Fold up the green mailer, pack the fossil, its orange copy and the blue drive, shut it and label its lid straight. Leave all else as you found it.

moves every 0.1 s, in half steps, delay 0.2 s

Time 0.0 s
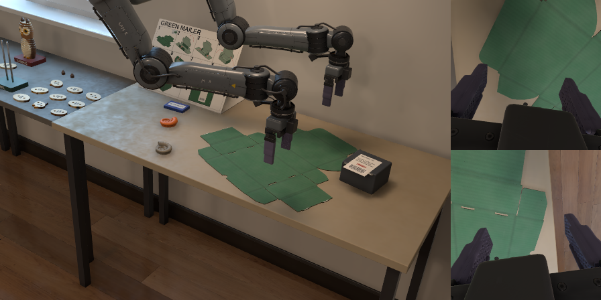C530 R549708605500600500445500416094e459649614 L603701690500600500445500416094e516653714

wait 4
R474506498498492504460 L476508500504508500476
R444512495496482508460 L448516499510518498500
R416520492492474514460 L420526497516526498500e441522535
R404522492492470516500 L408530496518530498500
R398522490492468518460 L404532498518532498500
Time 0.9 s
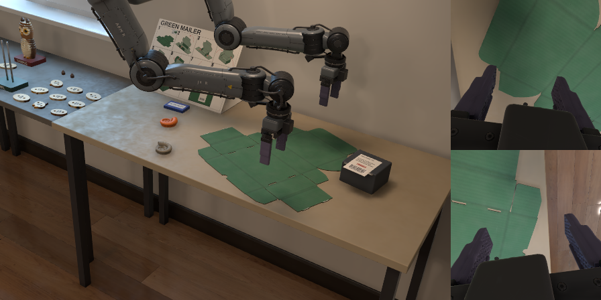C530 R538711604494600496456494410083e451653613 L593704689501600507436506424070e508656719

R392522490490466518460 L400534498520534498500
R390524490490464518460 L398532496520536498500
R390524488490464520460 L398532496520536500500
R392522488490466520500 L400532494520534500500
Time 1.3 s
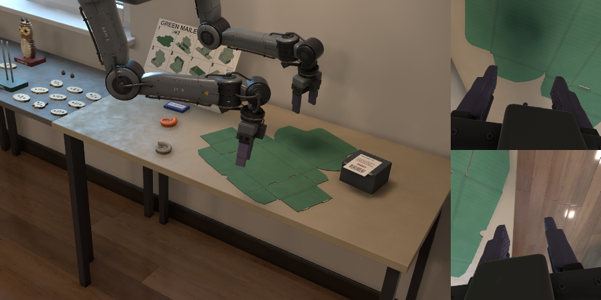C530 R518715602485598487479484404032e433658608 L574711689506598520420517442070e496658734

R392522488492466520500 L400532494520534498500
R392522488492466520500e422496477 L400532494520534498500
R394522488490466518500e426492477 L400532494520534500500
R400522488490466516500 L406530494518534500500
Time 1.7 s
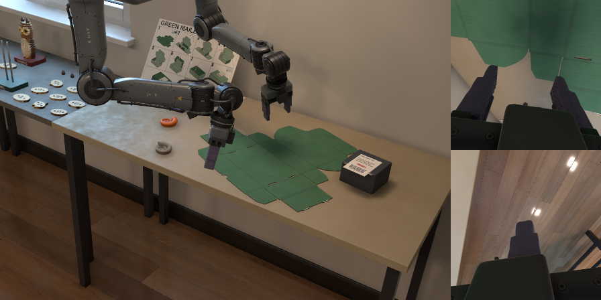C530 R494720599476594474509476403000e415658602 L551718687515594532408525469070e497655748

R406520488492470516500 L414528494518530498500
R424516491494476514500 L430522497514524498500e514500492
R444510493496482512500 L452516495510518500500
R472506497498490506500 L476508496506510500500
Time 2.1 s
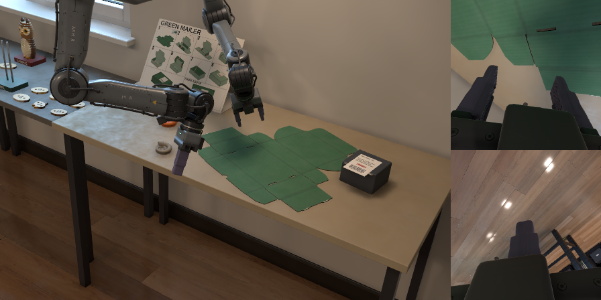C530 R472725597473588461535471411000e402655595 L530724687525588541404529496070e503653750

R492502500 L494502498
hold
hold
L500498500
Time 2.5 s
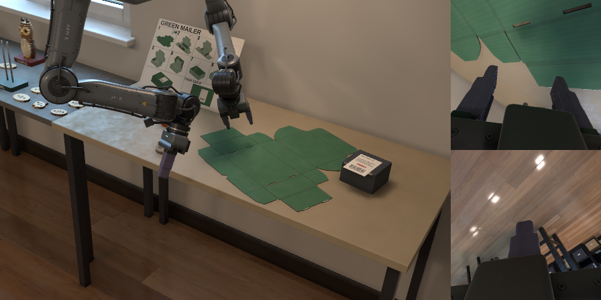C530 R467725596473587458542471414000e400654593 L525726686528586542404529503070e503653749

R500492500e502492502 L502490500e498492500
R500476500e502476502 L502476500e498476500
R500460500e500462500 L500462500e500462500
R500452500e498458500 L500452500e498458502
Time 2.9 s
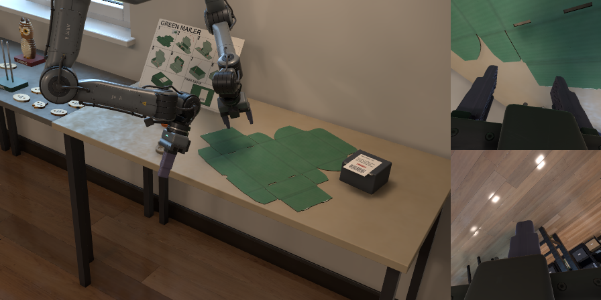C530 R466724596473587458542472414000e400651593 L525724686528586542404529503070e503651749

R500448500e498460502 L500448500e498458504
R500454500e500460502 L500454500e498460502
R502460500e502460500 L500462500e500460500
R500462500e502460500 L500462498e500460500
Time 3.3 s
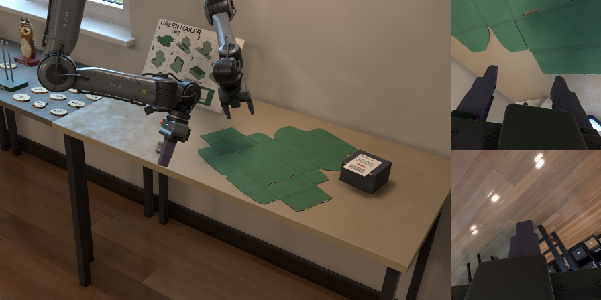C530 R466713596473587458542472414000e399642594 L525713686528586542404529503070e502641750

R500464500e502460498 L502464498e502460498
R500476500e506462496 L502474500e504462496
R500490498 Le502478498
R500498500
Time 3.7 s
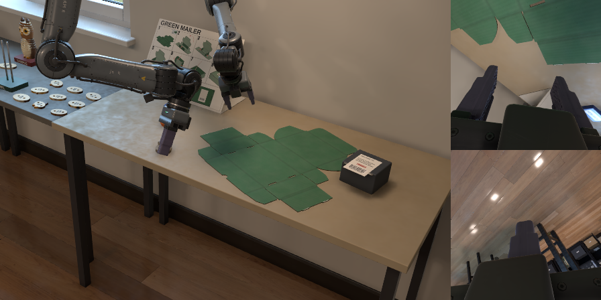C530 R467705596473587458542472414000e400633593 L525705686528586542404529503070e503633749

hold
L498498500
hold
hold
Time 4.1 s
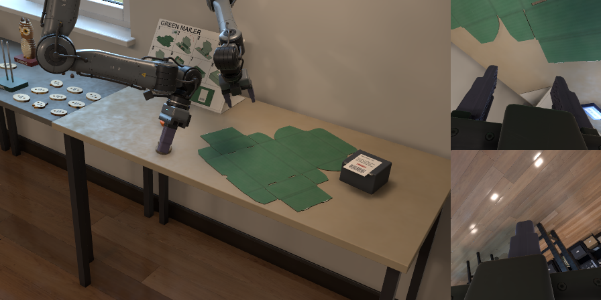C530 R467704596473587458542472414000e400633593 L525705686528586542404529503070e503632749

B501498504
B502495510
B504492517
B506488524
B508485531
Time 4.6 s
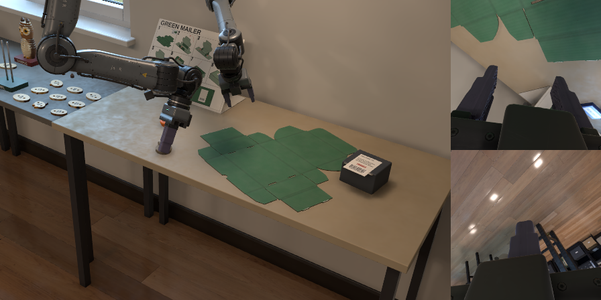C530 R468704595474587458543472414000e402633590 L525705686527586543404529501070e500632748

B509482537
B510480542
B512477548
B514474554
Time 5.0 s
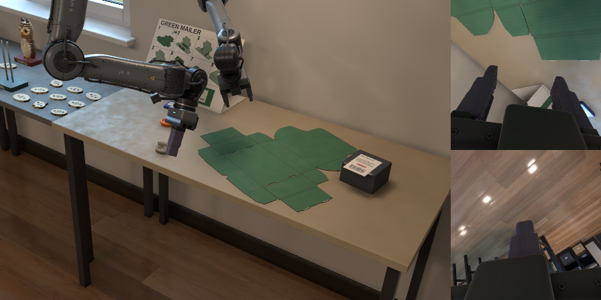C530 R475704590478587455552472419000e411633577 L523705687522586545405529491070e491632746

B515472559
B516470563
B518468567
B519467571
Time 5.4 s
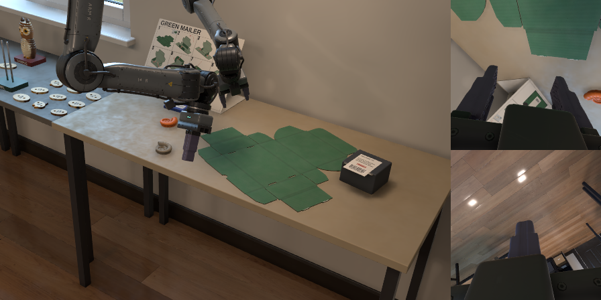C530 R489704584486587452565471430000e429633559 L519705687514587548408529475070e477632740

B520465574
B520464577
B521463579
B521462581
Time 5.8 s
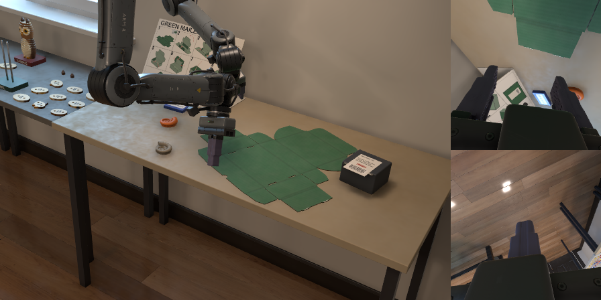C530 R508704579497587450579472446000e455633541 L514705686503587550416529455070e461632728

B522462582
B522462582
B522461582
B522461581
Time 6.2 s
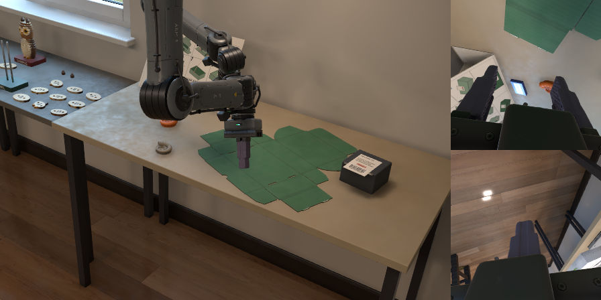C530 R530704579510587451590472467000e489633529 L509705684490587549430529435070e448632711

B521462580
B521463579
B520464577
B519466574
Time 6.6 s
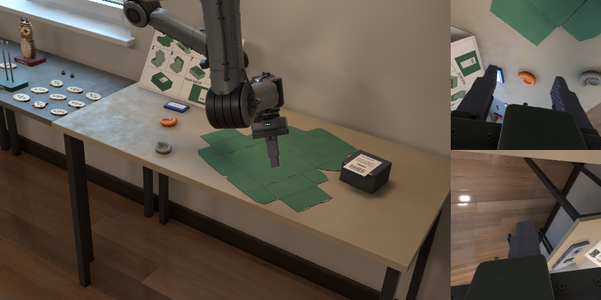C530 R551704584522587455595471491000e524633526 L505705681478587545448529420070e438632692

B519467571
B518468567
B516470562
B514473558
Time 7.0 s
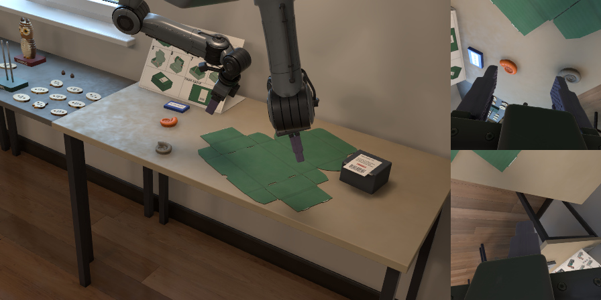C530 R568704594531587461595472513000e554633530 L501705677469587539467529410070e435632674

B513475553
B512478547
B511480541
B509483536
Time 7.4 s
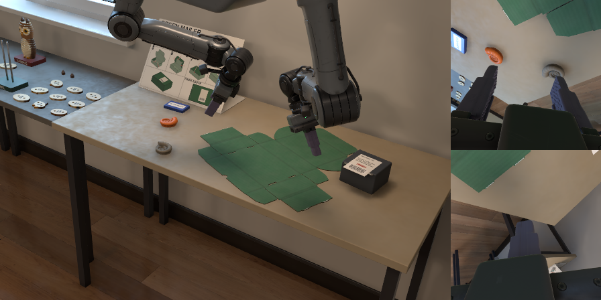C530 R580704603537587467591472529000e576633538 L499705674462587533484529406070e434632659

B507486530
B505489523
B504492516
B502495509
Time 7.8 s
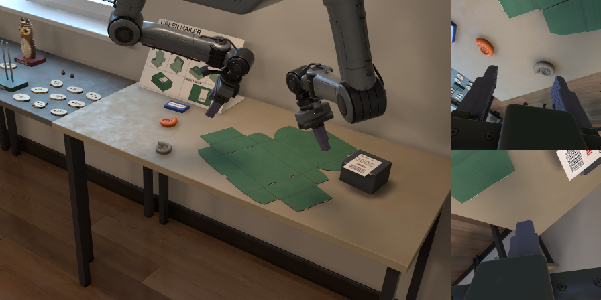C530 R586704610541587471588472538000e588633544 L499705672459586529494529405070e435632651

hold
hold
hold
hold
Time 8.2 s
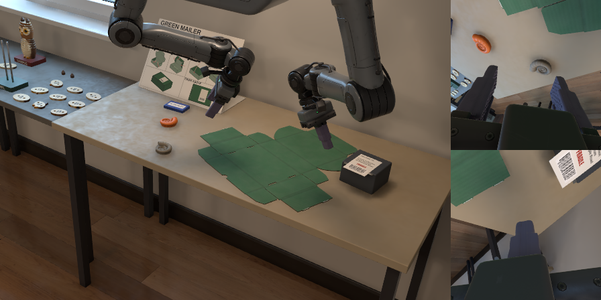C530 R588704611541587472587472540000e590633545 L499705671458586528496529404070e436632650

hold
R504516506508520502500 L514516494498486492500
R506534514518542506500 L530536491498470482500
R510546518524560508500 L546550485498456474500
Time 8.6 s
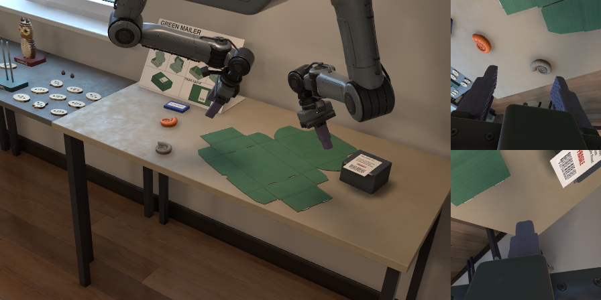C530 R588706612539588472589471534000e589633545 L500706671459588526500529404070e436632649

R512556522530572509500 L556558483497446468500
R513562528534578511500 L564566481497440464500
R515562530534582511500 L566570481497438462500
R515562532534582511500 L568570481497436462500
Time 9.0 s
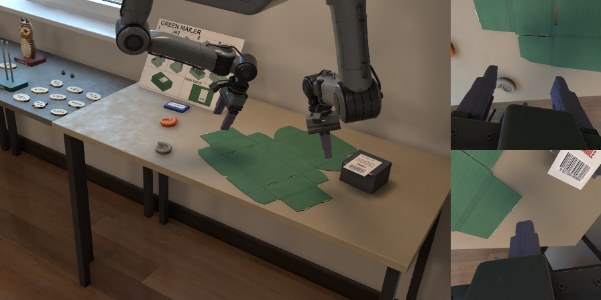C530 R591720618515596478593479470000e580635545 L514721667476597508549520415070e444636642

R515564532534580509500 L566570483497440464500
R513574528530568507500 L550572489497454472500
R510580524524552506500 L532570495498472482500
R504570518514528504500 L516556500502486490500
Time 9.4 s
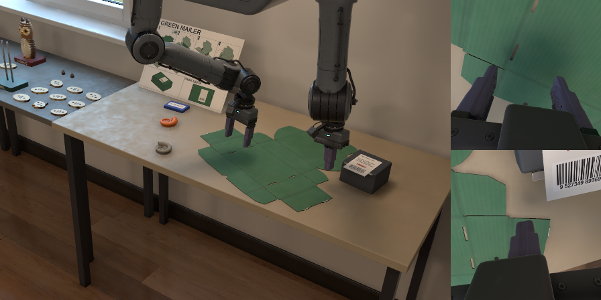C530 R594733623502600494566495425000e566638550 L525735664495600500580504439070e454638631

R500554508 L506540500
R500534502 L500528498500500498500
R500518502 L500516500
R500508502 L498508500
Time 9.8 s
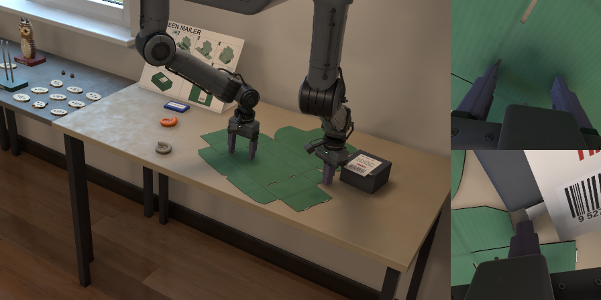C530 R594746626499600500557500418000e565638558 L527745664500600500583500445070e460638632

hold
hold
R496500506 L500504500
R490500514 L500508500
R488500516500500500500 L500510500
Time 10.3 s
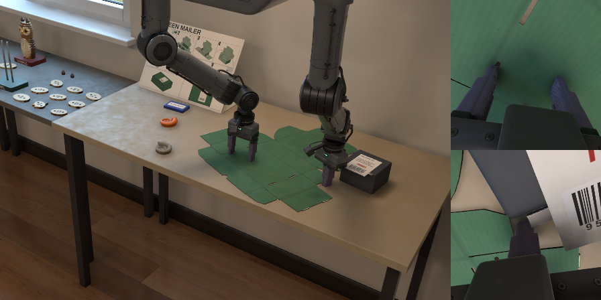C530 R594746626500600500557500418000e566638558 L527746664500600500583500445070e460638632

R494498512
R494496510
R494490510
R492484508 L500512498
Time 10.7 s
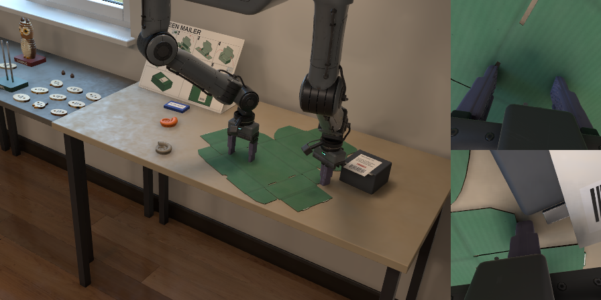C530 R593746628500600499556499417000e566638560 L527746664500600500583500445070e460638632

R490478508
R490472510
R488466514
R482460520
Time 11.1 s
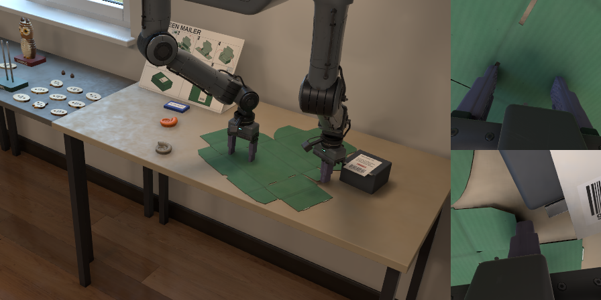C530 R593742629500600499556499417000e565638558 L527746664500600500583500445070e460638632

R477458528
R471462537
R465468545
R461478551
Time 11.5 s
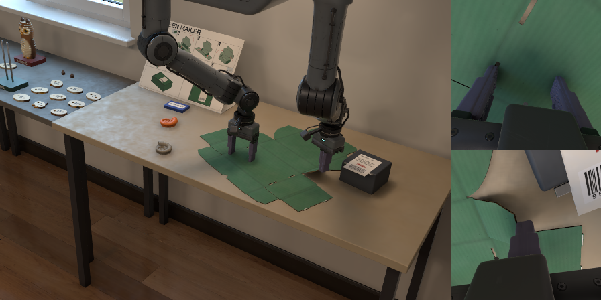C530 R590734632500600499556499417000e563638557 L527746664500600500583500445070e460638632

R459490553
R463506553
R469514549
R473526542
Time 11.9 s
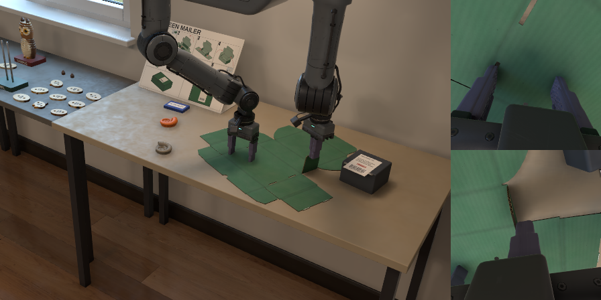C530 R582729643500600500557500418000e563639564 L527746664500600500583500445070e460639632

R475536536
R482538526
R488536520
R494530512
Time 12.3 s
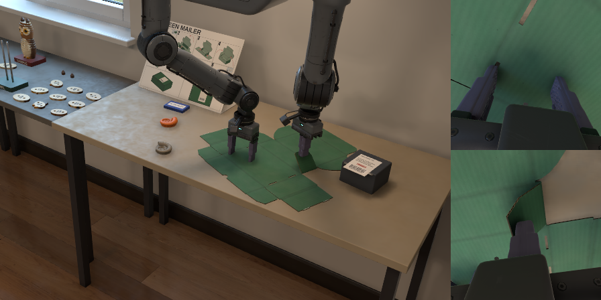C530 R575737653500600500557500418000e563638575 L527746664500600500583500445070e460638632

R496522506
R498518502
R500514500
R500506500
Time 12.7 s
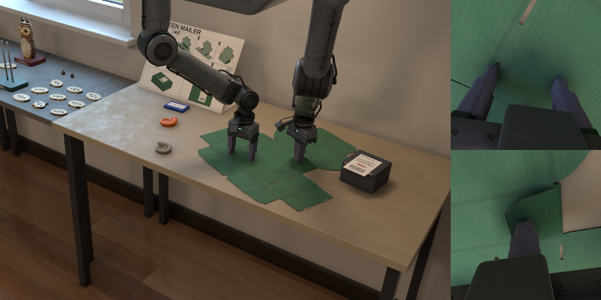C530 R574742655500600500557500418000e563636581 L527746664500600500583500445070e460638632

hold
hold
R504484494500500500540
R508466490500500500540
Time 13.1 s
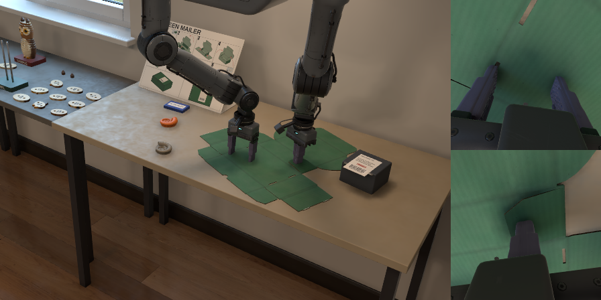C530 R574744655500600500557500418000e563636582 L527746664500600500583500445070e460638632

R512448484500500500540e503508448
R516434478500500500540 L498506498
R523430466500500500540 L498484498
R527440458500500500540 L500454498
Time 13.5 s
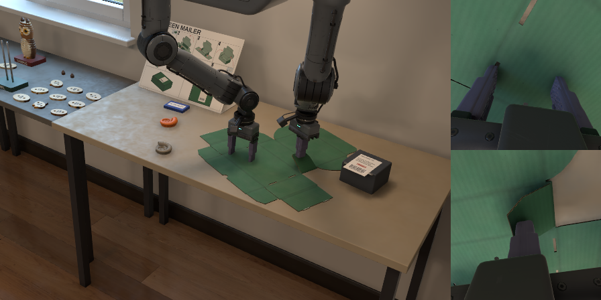C530 R576732652500600500557501418005e563638571 L527746664500600500583500445070e460639632

R523484464498500500535 L500426500
R514530480 L500416500
R506544494 L498424502
R502534498 L498440502
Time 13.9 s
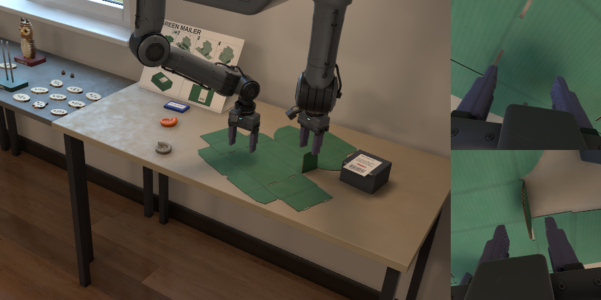C530 R581728645499600500557500418054e563639563 L527731663500600500583500445070e453638628

R502518498 L500468500
L500490500
R500500500
hold
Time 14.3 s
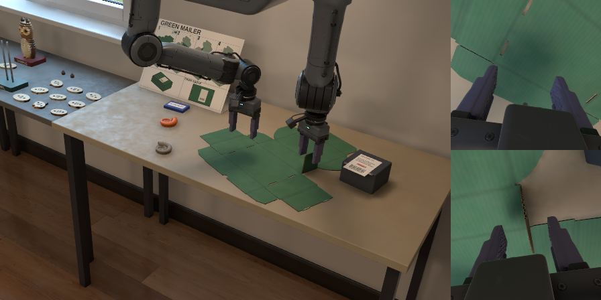C530 R581733645500600500557500418054e563638565 L527723664500600500583500445070e450637627

R500500500500500500460
R502500500500500500460
R502502500500502500460
hold
R500500500500500500460
hold
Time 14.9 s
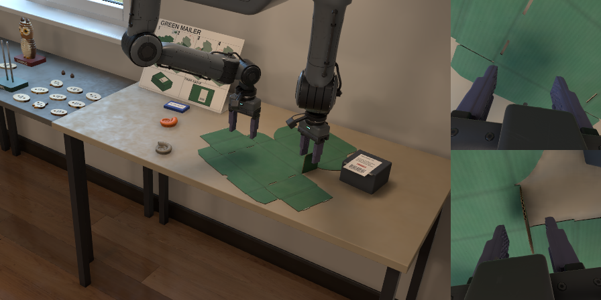C530 R581733645500600500556500417034e563638565 L527723664500600500583500445070e450637627

hold
hold
hold
hold
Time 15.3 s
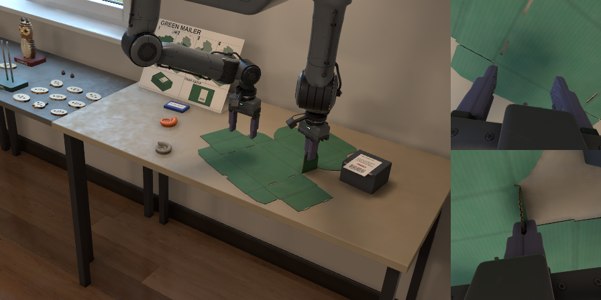C530 R581733645500600500556500417002e563638565 L527723664500600500583500445070e450637627

hold
R504500506500490500500 L500500500500500500460
R506500512500478500500 L498502504500500500460
R504500522500466500500 L480506526500500500460
R496500522500458500500 L459510547
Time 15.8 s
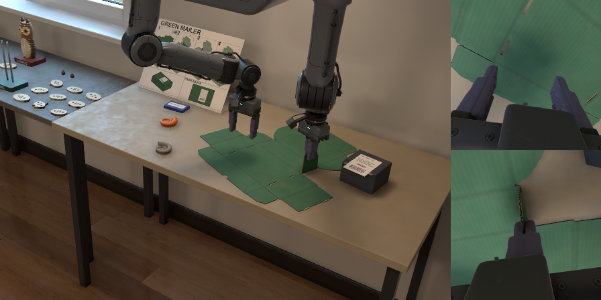C530 R582733646500600500563500422002e565638567 L527723664500600500583500445070e450637627

R482500496502462500500 L441512569500498500500
R473500465502472500500 L433514577500498500460
R475502458500484500500 L439514567500498500460
R485500470500492500500 L453512553500500500469
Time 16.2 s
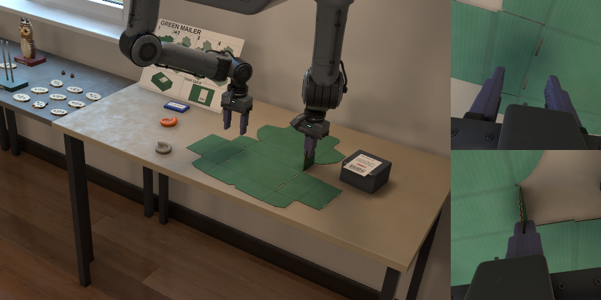C530 R580733646500600500580500440002e567638564 L517726676500600500584500445039e449637626

R492500486500496500500 L477506534
R498502494 L492502510
hold
hold
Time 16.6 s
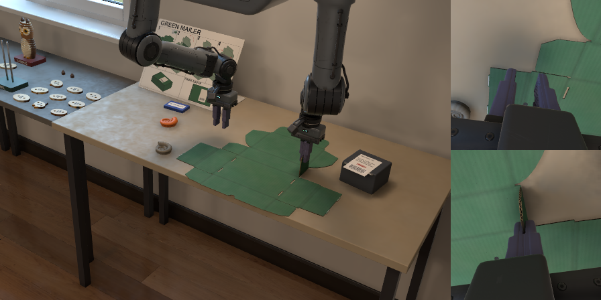C530 R577733641500600500584500445002e567638560 L509728685500600500584500445012e449637627

hold
hold
L502522500
L504546502
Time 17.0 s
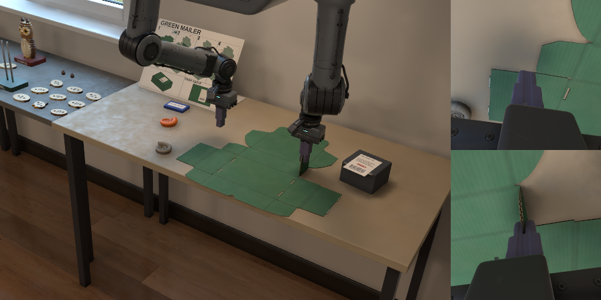C530 R577733641500600500584500445002e567638560 L509728685500600500584500445000e449637627

L506560502
L506564500
L504556496
L502540496
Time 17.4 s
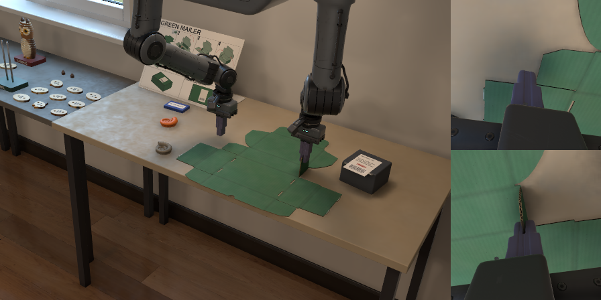C530 R577733641500600500584501445002e567638560 L510740685500600500584500445000e453638633

L502526498
L502516500
hold
L500504500
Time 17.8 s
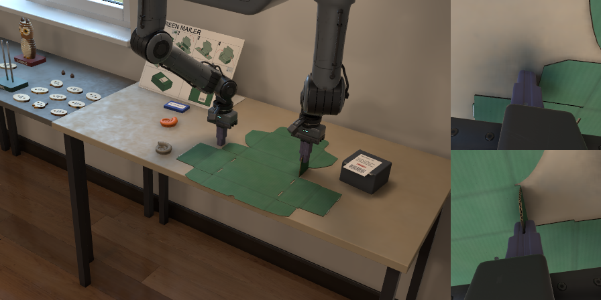C530 R577733641500600500584500445002e567638560 L510746685500600500584500445000e456638636

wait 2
L508502494
L514500490e502500504
L518500488500500500500
L512500490
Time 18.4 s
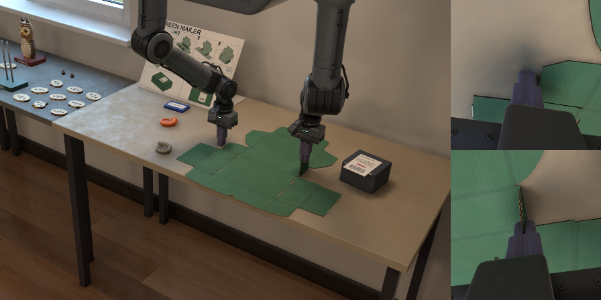C530 R577733641500600500584500445002e567638560 L511746684500600500584500445000e456638636

L508496492
L508490494
L506484496
L506480496
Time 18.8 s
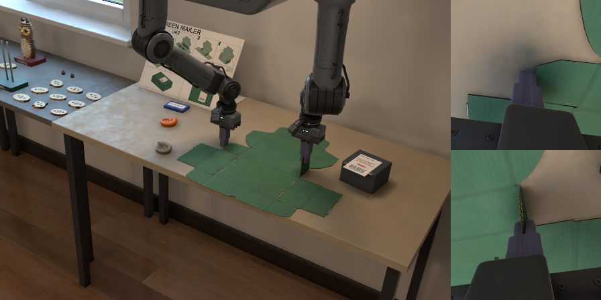C530 R577733640501600499584499445002e568638560 L513745683499600500584501445000e456638636

L508472494
L510466492
L518462488
L526460482
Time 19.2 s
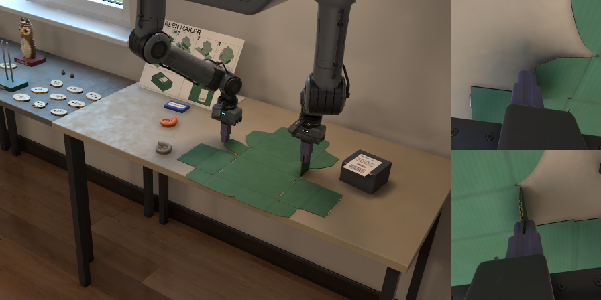C530 R577733640501600499584499445002e568638560 L514739682499600500584501445000e454638633

L536460477
L545466471
L553478465
L557490461
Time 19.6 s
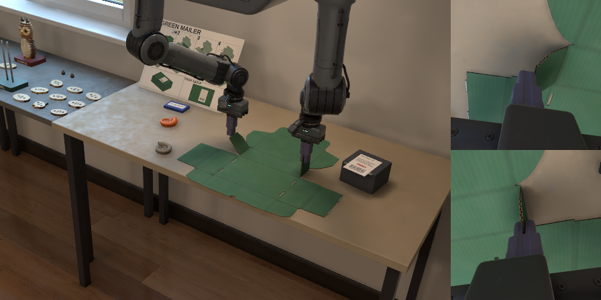C530 R577733640501600499584499445002e568638560 L520731678499600501584501445000e454638630

L555506463
L549516469
L543528473
L536536475
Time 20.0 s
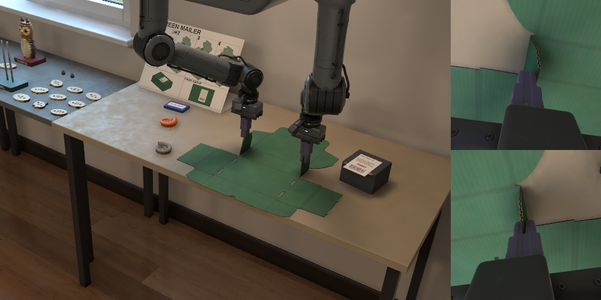C530 R577733641500600500584500445002e567638560 L532731671500600500584500445000e460638631

L526538480
L518536488
L510530492
L506524494
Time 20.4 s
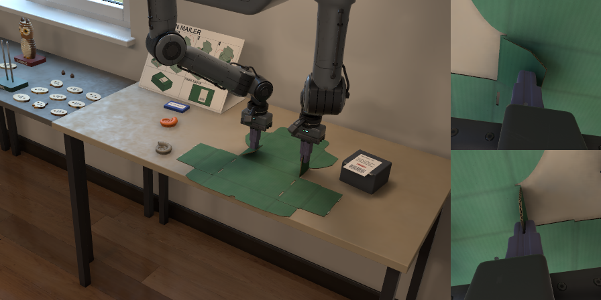C530 R577733641500600500584500446002e567638560 L539739666500600500584500445000e468638634

L504518496
L502512498
L500506500
hold
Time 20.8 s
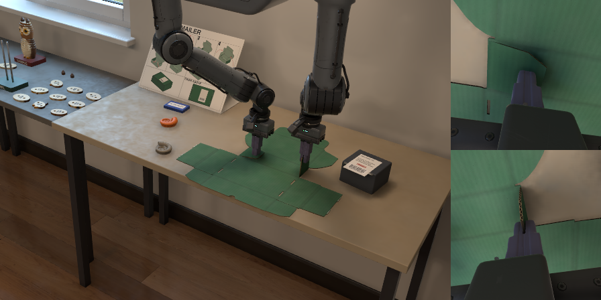C530 R577733641500600500584500446002e567638560 L540744666500600500584500445000e471638635

hold
R500500500502500500540 L494476496500504500500
R500500500502500500540 L488450488500512500500
R498500500500500500540 L467446463500532500500
R500500502500500500540 L447452437500556500500
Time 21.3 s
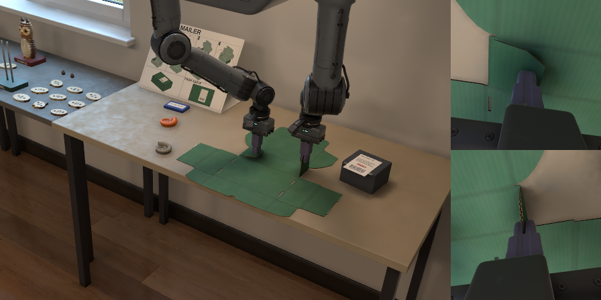C530 R577733641500600500584500446002e567638560 L539738664500600500581500442000e466638633

R498500500500500500540 L432466417500570502500
R498496498500500500536 L432480409500576502500
R496474498 L434494403498576500500
R486454498 L436506401498574500500
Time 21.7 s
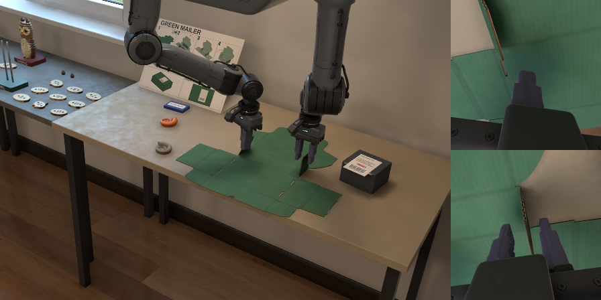C530 R576732641500600500584500446042e567638560 L524730645500600501538501407000e445637632

R454460493 L438514399500574502500
R422482491500502500500 L442516403500572500500
R410516490 L440516401498572500500
R420546491 L440518403498568502500e501494544
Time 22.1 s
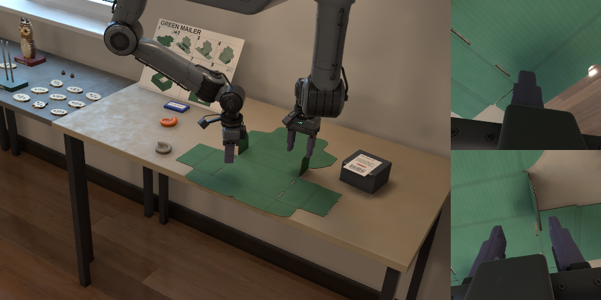C530 R567725639500600500584500445056e565638555 L512732626500600501489501401000e435633641

R454568493 L453534423498556500500
R486578498 L469550449498542500500
R500564502 L486550476500522500500
R502544500 L498542494500506500500
